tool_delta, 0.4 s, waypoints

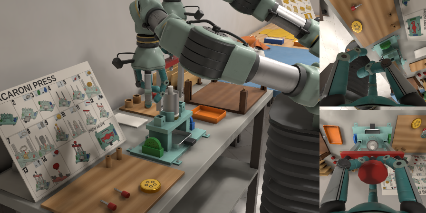R 36 296 1227, -1 100 0, -86 -1 -50, 20, tips 0 -18 145, 16 10 146, -15 10 146. L -31 387 1034, 0 100 0, -87 0 49, 34, tips 0 -27 107, 21 -12 147, -20 -12 146. Base. Camera 620, 0 37 93, 100 0 0

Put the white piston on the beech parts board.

R563449497500500499515t500536474i459475458m540474458 L489501496500500500496t500549540i499500500m501501500 B500500500
